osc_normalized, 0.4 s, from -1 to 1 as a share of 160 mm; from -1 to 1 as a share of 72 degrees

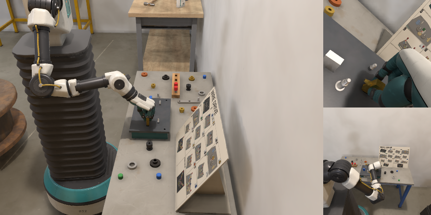R 420 -405 887, 4 -5 -100, 99 -12 5, 0, tips 16 37 124, 17 58 125, 6 45 63, -10 43 56, -22 41 51. Base. Camera 393 -1489 1696, 7 82 -57, 100 -8 0

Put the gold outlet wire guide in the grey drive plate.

[0.004, -0.018, 0.014, 0.000, 0.000, 0.000, 1.00, 0.000, 0.000, 0.000, 0.000, 0.000, 0.000, 0.000, 0.000, 0.000, 0.000, 0.000, 0.000, 0.000, 0.000, 0.000, 0.000, 0.000, 0.000]
